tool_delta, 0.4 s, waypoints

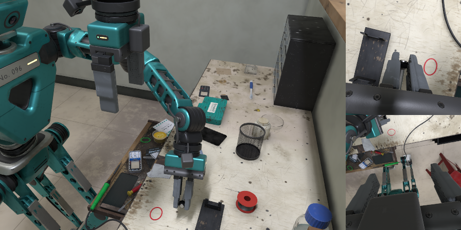R -82 231 428, 0 100 0, -31 0 -95, 94. L 33 557 451, -7 89 -45, -97 5 24, 16. Camera 627, 1 55 83, 100 -2 0

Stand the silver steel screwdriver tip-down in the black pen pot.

R500499500 L477427377530539479484
